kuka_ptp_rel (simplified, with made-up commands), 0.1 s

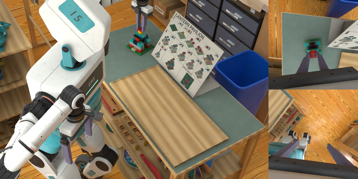R joints 133 68 -85 132 -45 110 -107, 240 -260 1063, 0 0 -100, 0 -100 0, 128. L joints 84 128 -84 75 93 -92 18, 46 748 886, 0 0 -100, 94 -34 0, 31. Torso joints 288. Base. Camera 727 -908 2146, -28 65 -70, 91 42 3

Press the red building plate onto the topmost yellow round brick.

L: GRIP(45.6)
